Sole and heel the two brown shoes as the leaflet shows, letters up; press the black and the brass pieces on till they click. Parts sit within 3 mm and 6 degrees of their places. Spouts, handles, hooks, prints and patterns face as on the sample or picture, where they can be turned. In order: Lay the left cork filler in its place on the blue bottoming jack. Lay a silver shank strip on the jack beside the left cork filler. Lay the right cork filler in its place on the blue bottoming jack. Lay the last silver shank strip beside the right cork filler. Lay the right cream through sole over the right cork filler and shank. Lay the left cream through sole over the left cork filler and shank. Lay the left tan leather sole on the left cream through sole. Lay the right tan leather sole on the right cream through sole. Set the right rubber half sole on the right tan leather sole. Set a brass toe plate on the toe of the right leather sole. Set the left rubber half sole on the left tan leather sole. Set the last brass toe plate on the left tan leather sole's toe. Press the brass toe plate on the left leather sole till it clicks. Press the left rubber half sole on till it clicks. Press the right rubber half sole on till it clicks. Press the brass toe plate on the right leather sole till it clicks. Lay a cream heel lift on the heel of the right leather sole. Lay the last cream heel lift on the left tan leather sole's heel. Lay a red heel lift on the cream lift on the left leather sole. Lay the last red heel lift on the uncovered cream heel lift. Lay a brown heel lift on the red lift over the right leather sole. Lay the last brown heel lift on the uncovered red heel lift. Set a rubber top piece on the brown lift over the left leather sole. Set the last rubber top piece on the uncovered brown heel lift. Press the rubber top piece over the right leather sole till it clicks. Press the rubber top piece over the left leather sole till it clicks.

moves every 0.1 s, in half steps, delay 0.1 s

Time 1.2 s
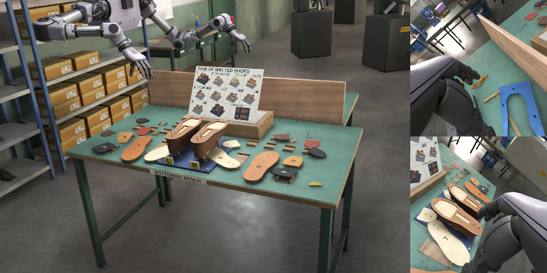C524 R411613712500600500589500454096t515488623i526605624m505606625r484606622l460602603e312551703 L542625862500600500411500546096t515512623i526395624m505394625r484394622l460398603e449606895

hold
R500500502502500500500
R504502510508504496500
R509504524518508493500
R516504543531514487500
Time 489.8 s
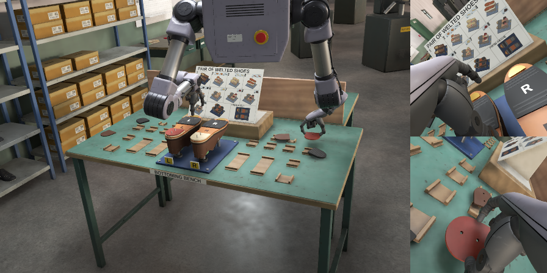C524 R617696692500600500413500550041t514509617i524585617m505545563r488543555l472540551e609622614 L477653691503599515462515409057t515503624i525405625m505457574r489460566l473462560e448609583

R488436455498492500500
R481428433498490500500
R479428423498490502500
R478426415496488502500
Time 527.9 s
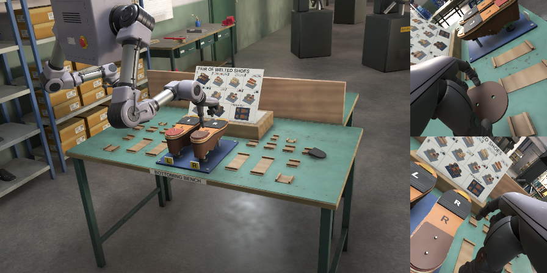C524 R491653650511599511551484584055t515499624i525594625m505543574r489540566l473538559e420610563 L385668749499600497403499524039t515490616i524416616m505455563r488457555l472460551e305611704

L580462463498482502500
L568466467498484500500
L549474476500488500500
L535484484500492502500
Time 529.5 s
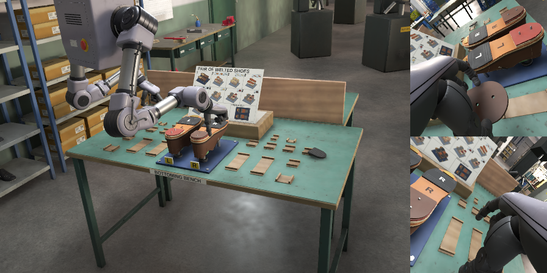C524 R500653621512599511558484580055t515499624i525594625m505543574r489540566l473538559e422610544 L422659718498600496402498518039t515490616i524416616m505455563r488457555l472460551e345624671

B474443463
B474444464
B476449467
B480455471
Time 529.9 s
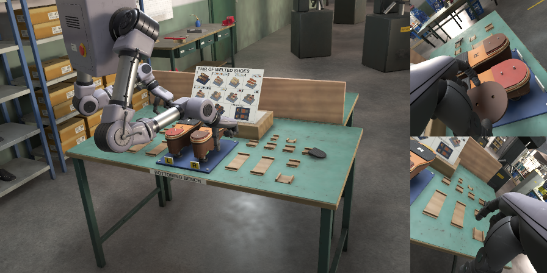C524 R507653584513599509567484573055t515499624i525594625m505543574r489540566l473538559e421609515 L440659688497600496404498528039t515490616i524416616m505455563r488457555l472460551e359624650

R498500502 B485465477
B490476485
B495488492
hold
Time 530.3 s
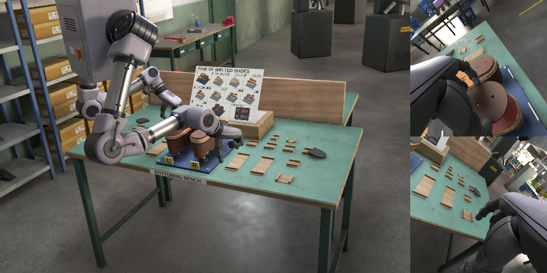C524 R509652562514599508571484569055t515499624i525594625m505543574r489540566l473538559e419609497 L449659671497600496406498534039t515490616i524416616m505455563r488457555l472460551e367624636

hold
hold
hold
hold
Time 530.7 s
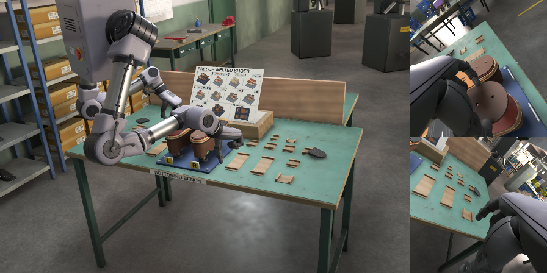C524 R509653562514599508571484568055t515499624i525594625m505543574r489540566l473538559e419610496 L449659671497600496406498534039t515490616i524416616m505455563r488457555l472460551e367624635

hold
L498512502t503489498l500499500
L496524502
L496530500
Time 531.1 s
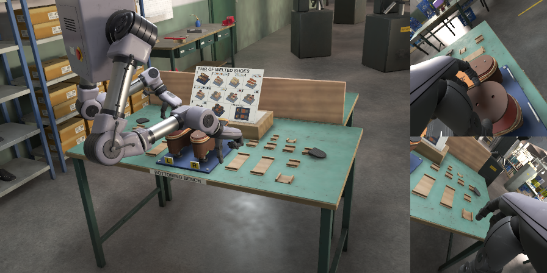C524 R509653562514599508571484568055t515499624i525594625m505543574r489540566l473538559e419610496 L449660671497600496406498534040t516490616i524416616m505455563r488457555l472460551e367624635

L500530500
L500518500
L500506500
hold
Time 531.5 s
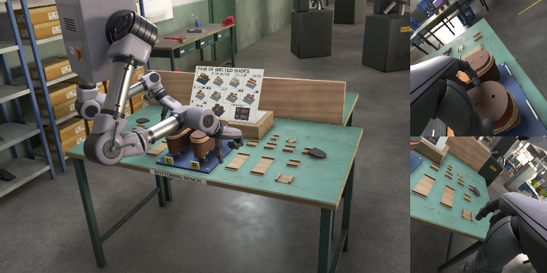C524 R509652562514599508571484568055t515499624i525594625m505543574r489540566l473538559e419610496 L449665671497600496406498534040t516490616i524416616m505455563r488457555l472459551e366624635

hold
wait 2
L500498502
hold
hold
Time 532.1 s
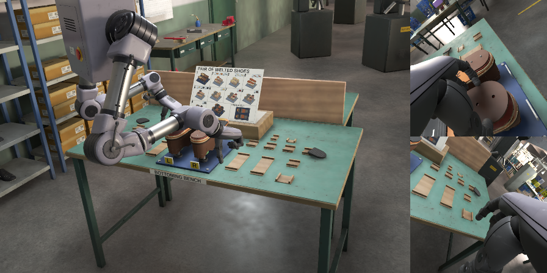C524 R509653562514599508571484568055t515499624i525594625m505543574r489540566l473538559e419610496 L449665672497600496406498534040t516490616i524416616m505455563r488457555l472459551e366624635

hold
L500506500500502500500
L500510502
L500512502
L500512500500502500500
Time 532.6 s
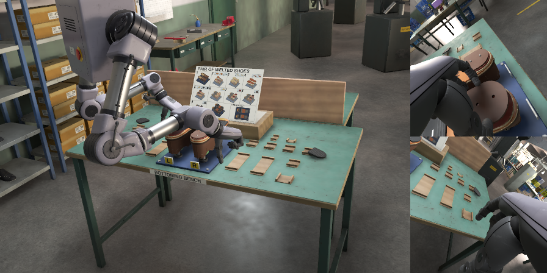C524 R509653562514599508571484568055t515499624i525594625m505543574r489540566l473538559e419610496 L449666672497600496406498535040t516490616i524416616m505455563r488457555l472459551e366624635

L500510500t501489498
L502506500
hold
hold
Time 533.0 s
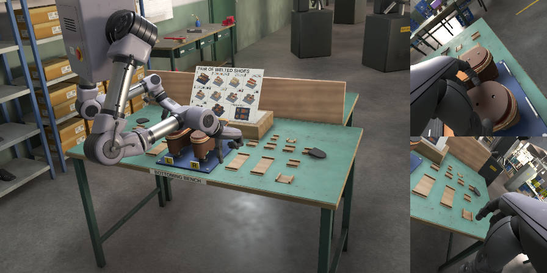C524 R509653562514599508571484568055t515499624i525594625m505543574r489540566l473538559e419610496 L449668672497600496407498536040t516490616i524416616m505455563r488457555l472459551e366624635

hold
L500500502
hold
L500502502
L498502500
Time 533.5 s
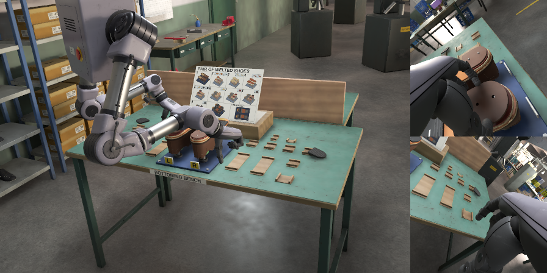C524 R509653562514599508571484568055t515499624i525594625m505543574r489540566l473538559e419610496 L449668672497600496407498536040t516490616i524416616m505455563r488457555l472459551e366624635

hold
hold
L498500498
hold
L500502498
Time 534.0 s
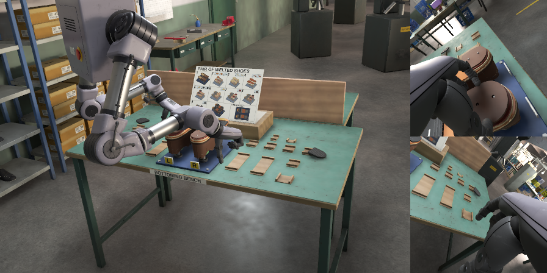C524 R509653562514599508571484568055t515499624i525594625m505543574r489540566l473538559e419610496 L449668672497600496407498536040t516490616i524416616m505455563r488457555l472459551e366624635

L502502500
hold
hold
L500502500
hold
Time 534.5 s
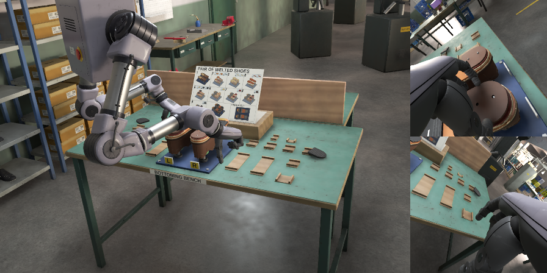C524 R509653562514599508571484568055t515499624i525594625m505543574r489540566l473538559e419610496 L449669672497600496407498536040t516490616i524416616m505455563r488457555l472459551e366624635

hold
Lt500489498
hold
hold
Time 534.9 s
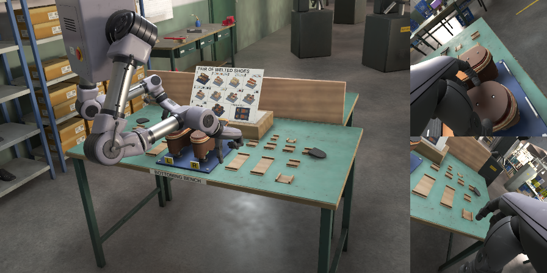C524 R509653562514599508571484568055t515499624i525594625m505543574r489540566l473538559e419610496 L449669672497600496407498536039t515490616i524416616m505455563r488457555l472459551e366624635

L500502502
L500504502
L500506500
L500506500t501492498i499509498
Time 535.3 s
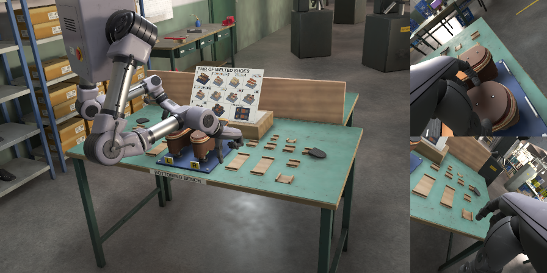C524 R509653562514599508571484568055t515499624i525594625m505543574r489540566l473538559e419610496 L449670672497600496407498536039t515490615i524416616m505455563r488457555l472459551e366624635

Lt501497500i500503500
Lt500500501i500500501
Lt500501501i500499501
Lt500502502i500498502
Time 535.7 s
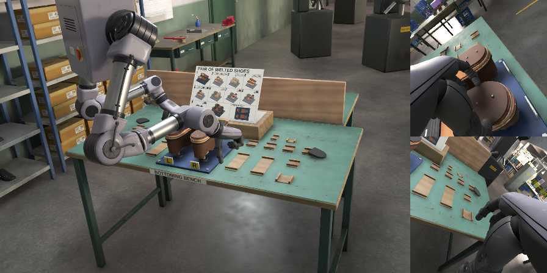C524 R509653562514599508571484568055t515499624i525594625m505543574r489540566l473538559e419610496 L449670672497600496407498536040t515490616i524416617m505455563r488457555l472459551e366624635

Lt500502503i500498503
Lt500504505i500497505
Lt500505507i500494508m500501503r500501503l500501502
Lt500505505i500496506m500502507r500501505l501502505
Lt501503503i500497504m500502507r500501505l501503505
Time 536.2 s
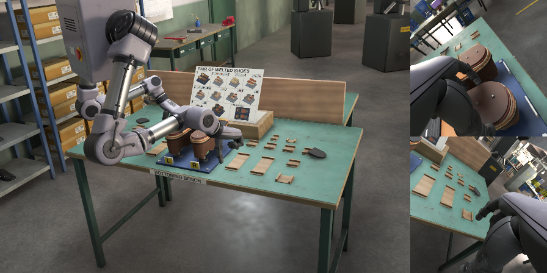C524 R509653562514599508571484568055t515499624i525594625m505543574r489540566l473538559e419610496 L449670672497600496407498536049t515496623i525409625m505455564r488458557l472460552e366624635

Li500500501m500501507r500501506l500502506
Lt500501500i500501499m500500505r500501505
L500498500r500501505l500500503
L500488502
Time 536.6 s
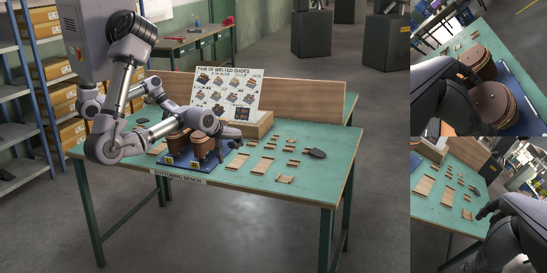C524 R509653562514599508571484568055t515499624i525594625m505543574r489540566l473538559e419610496 L449670672497600496407498536050t515498625i525409626m505457573r489459564l473463558e366624635

L500476504
L504462508
L505456512
L507456516
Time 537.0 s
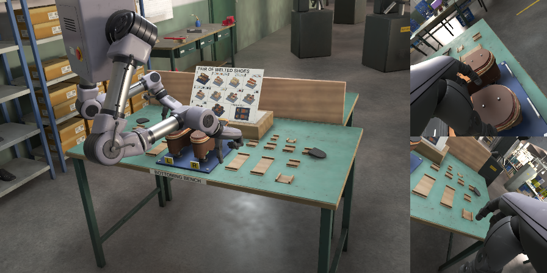C524 R509653562514599508571484568055t515499624i525594625m505543574r489540566l473538559e419610496 L449664673497600496407499536050t515498624i525409625m505457574r489460566l473463559e366624636

L505464514m500500501
L504480508
hold
L500500500
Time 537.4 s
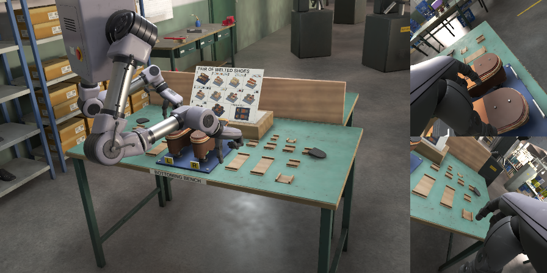C524 R509653562514599508571484568055t515499624i525594625m505543574r489540566l473538559e419609496 L450658675497600496407498536050t515498624i525409625m505457575r489460566l473462559e367624641

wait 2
Lt500502500i500498500
Lt500506500i501493500
Lt500511499i501491500
Lt500512499i501490500
Li501493499
hold
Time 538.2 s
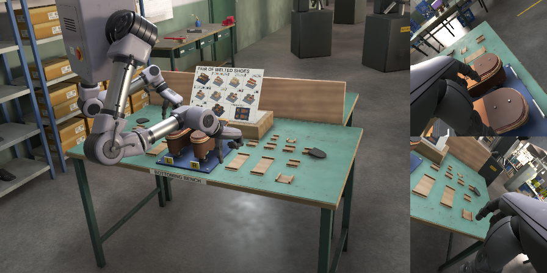C524 R509653562514599508571484568055t515499624i525594625m505543574r489540566l473538559e419610496 L450658675497600496407498536066t515508624i525399625m505457575r489460566l473462559e367624641

hold
Li500499500
hold
B504503502
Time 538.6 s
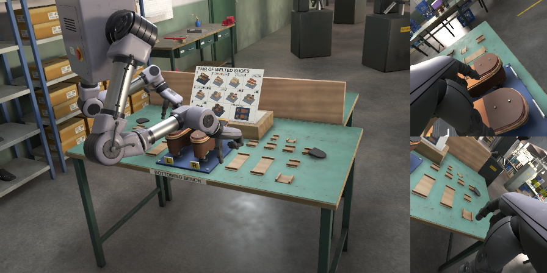C524 R509653562514599508571484568055t515499624i525594625m505543574r489540566l473538559e419610496 L450658675497600496407498536071t515512623i526395624m505457575r489460566l473462559e367624641

B512508507
B521515513
B530522518
B539528523
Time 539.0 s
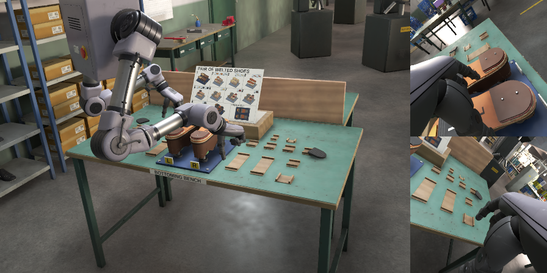C524 R512653572514599509569484570055t515499624i525594625m505543574r489540566l473538559e423609502 L450658683497600496406499534071t515512623i526395625m505457575r489460566l473462559e368624646

B545532527
B550536530
B552537531
B553538532
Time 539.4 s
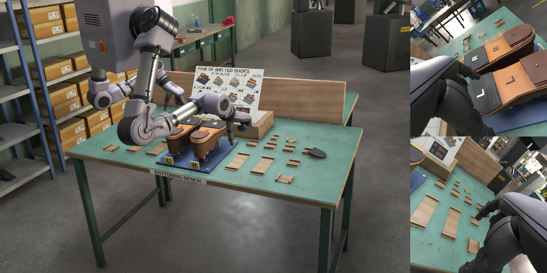C524 R521653604513599510563484576055t515499624i525594625m505543574r489540566l473538559e437610525 L450658710497600496403499526071t515512623i526395625m505457575r489460566l473462559e371624664

B552538532
B550536530
B547533528
B540529524
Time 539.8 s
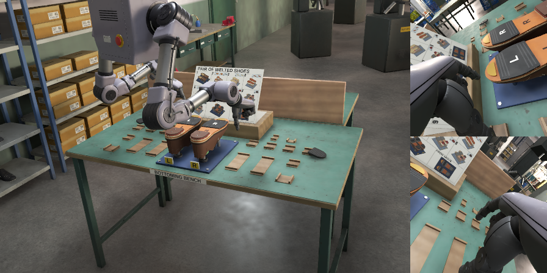C524 R528653641512599511556484581055t515499624i525594625m505543574r489540566l473538559e452610555 L447658740498600496401498516071t515512623i526395625m505457575r489460566l473462559e372624687

B533524520
B525518515
B516511510
hold
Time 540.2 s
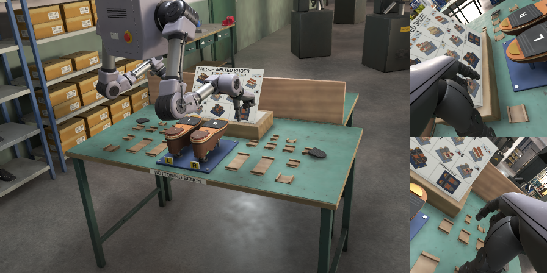C524 R530652664511599512551484584055t515499624i525594625m505543574r489540566l473538559e459610575 L444658758498600496401499511071t515512623i526395625m505457575r489460566l473462559e372624702

hold
hold
hold
hold
